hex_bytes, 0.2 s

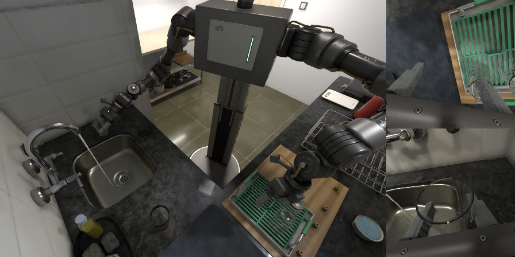R -502 693 664, -58 39 -72, -78 -1 62, 59. L 280 588 235, -26 96 -9, 93 27 24, 90. Base. Camera 1637, 2 72 70, 100 -3 0

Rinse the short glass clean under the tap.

88559A95AA448047058BF9A75B3844A5283776F2ED800800800
